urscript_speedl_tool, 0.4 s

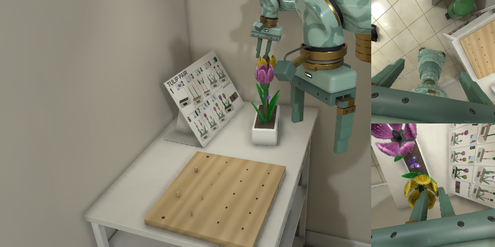R 253 506 1470, -18 98 4, -92 -19 35, 22. L 196 346 587, 0 100 0, -33 0 94, 110. Base. Camera 817, -5 47 88, 100 10 0

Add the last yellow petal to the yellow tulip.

speedl(in_tool([0.044, -0.010, -0.142, 0.16, -0.14, 0.80]), a=5) # right
rq_move(205) # right
speedl(in_tool([0.000, 0.000, 0.000, 0.00, 0.00, 0.00]), a=5) # left
rq_move(0) # left
set_base([0.000, 0.000, 0.000])
